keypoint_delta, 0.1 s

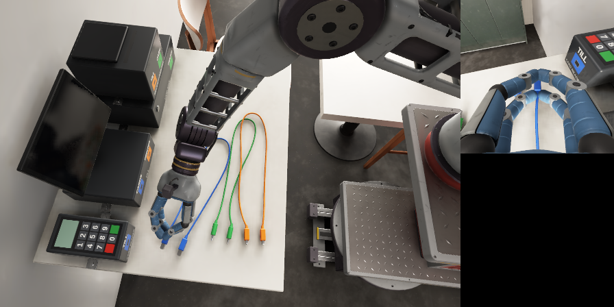R -117 710 124, -27 58 -77, -94 0 33, 0, tips 18 -3 145, 18 6 145, -18 8 146, -18 -8 146. Camera 759, 4 91 41, 100 -4 0

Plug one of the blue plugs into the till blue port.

R500485500500499500500499500t500534472i500453456m500451456r500548456
